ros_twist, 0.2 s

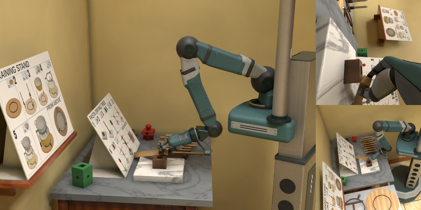R 414 216 82, 75 -1 -66, 32 88 35, 11, tips 15 27 124, 16 61 126, 6 44 69. Base. Camera -518 1695 754, 53 -81 -26, -84 -54 0

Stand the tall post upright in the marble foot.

twist: {linear: {x: 0.027, y: 0.002, z: 0.057}, angular: {x: 0.02, y: 0.24, z: -0.09}}
gripper: {position: 0.000}
thumb: {thumb_x: 0.000, thumb_y: 0.000, thumb_z: 0.000}
index: {index_x: 0.000, index_y: 0.000, index_z: 0.000}
middle: {middle_x: 0.000, middle_y: 0.001, middle_z: -0.012}
cmd_vel: {linear: {x: 0.000, y: 0.000}, angular: {z: 0.00}}
